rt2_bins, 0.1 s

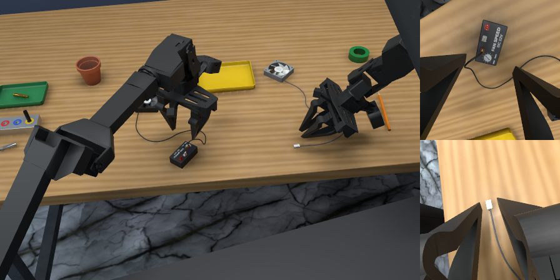R 400 -194 844, 13 64 -76, 98 -20 0, 19. L 461 68 875, -6 6 -100, 78 63 -1, 54. Camera -244 165 1567, 68 -15 -72, -27 -96 -5

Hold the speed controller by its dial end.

0 127 130 124 128 128 129 182 127 129 119 129 128 128 46
